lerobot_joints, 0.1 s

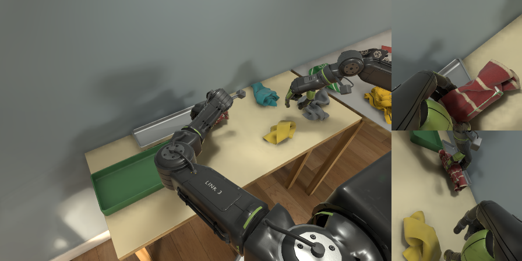R joints 43 68 -38 116 82 -63 -11, 450 -256 920, 7 0 -100, 66 75 5, 17, tips 15 24 124, 15 69 125, 7 43 74, -10 40 66, -21 39 59. L joints 76 16 -88 74 44 -67 67, 617 31 835, -1 0 -100, -100 0 1, 38, tips 15 -21 124, 21 -74 125, 4 -74 126, -12 -74 121, -27 -68 109. Torso joints 378. Base. Camera 53 390 1515, 59 -32 -74, -50 -87 -2
{"right_j1.pos": 43.1, "right_j2.pos": 67.9, "right_j3.pos": -38.4, "right_j4.pos": 116.1, "right_j5.pos": 81.8, "right_j6.pos": -63.2, "right_j7.pos": -10.6, "right_grip.pos": 18, "right_thumb_x.pos": 15.0, "right_thumb_y.pos": 24.1, "right_thumb_z.pos": 124.5, "right_index_x.pos": 14.9, "right_index_y.pos": 69.2, "right_index_z.pos": 125.2, "right_middle_x.pos": 6.5, "right_middle_y.pos": 43.1, "right_middle_z.pos": 74.1, "right_ring_x.pos": -9.8, "right_ring_y.pos": 40.3, "right_ring_z.pos": 66.2, "right_little_x.pos": -21.3, "right_little_y.pos": 38.6, "right_little_z.pos": 59.4, "left_j1.pos": 76.4, "left_j2.pos": 15.6, "left_j3.pos": -88.1, "left_j4.pos": 73.7, "left_j5.pos": 44.3, "left_j6.pos": -67.4, "left_j7.pos": 66.9, "left_grip.pos": 40, "left_thumb_x.pos": 14.8, "left_thumb_y.pos": -20.8, "left_thumb_z.pos": 124.3, "left_index_x.pos": 21.0, "left_index_y.pos": -73.7, "left_index_z.pos": 125.5, "left_middle_x.pos": 3.6, "left_middle_y.pos": -73.9, "left_middle_z.pos": 125.8, "left_ring_x.pos": -12.2, "left_ring_y.pos": -74.3, "left_ring_z.pos": 121.0, "left_little_x.pos": -27.4, "left_little_y.pos": -68.5, "left_little_z.pos": 109.5, "t1.pos": 377.8, "forward.pos": 0.0, "left.pos": 0.0, "turn_left.pos": 0.0}

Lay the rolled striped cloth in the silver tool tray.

{"right_j1.pos": 43.0, "right_j2.pos": 67.9, "right_j3.pos": -38.4, "right_j4.pos": 116.1, "right_j5.pos": 81.9, "right_j6.pos": -63.2, "right_j7.pos": -10.6, "right_grip.pos": 18, "right_thumb_x.pos": 15.2, "right_thumb_y.pos": 25.1, "right_thumb_z.pos": 124.2, "right_index_x.pos": 15.5, "right_index_y.pos": 69.2, "right_index_z.pos": 125.2, "right_middle_x.pos": 6.4, "right_middle_y.pos": 43.1, "right_middle_z.pos": 74.1, "right_ring_x.pos": -9.9, "right_ring_y.pos": 39.7, "right_ring_z.pos": 66.0, "right_little_x.pos": -20.6, "right_little_y.pos": 38.8, "right_little_z.pos": 58.9, "left_j1.pos": 77.5, "left_j2.pos": 15.3, "left_j3.pos": -89.3, "left_j4.pos": 70.1, "left_j5.pos": 46.4, "left_j6.pos": -64.7, "left_j7.pos": 64.9, "left_grip.pos": 23, "left_thumb_x.pos": 15.8, "left_thumb_y.pos": -34.2, "left_thumb_z.pos": 122.1, "left_index_x.pos": 20.8, "left_index_y.pos": -64.9, "left_index_z.pos": 124.0, "left_middle_x.pos": 4.1, "left_middle_y.pos": -69.1, "left_middle_z.pos": 124.1, "left_ring_x.pos": -12.2, "left_ring_y.pos": -73.8, "left_ring_z.pos": 121.7, "left_little_x.pos": -27.4, "left_little_y.pos": -68.0, "left_little_z.pos": 109.5, "t1.pos": 377.7, "forward.pos": 0.0, "left.pos": 0.1, "turn_left.pos": 0.0}
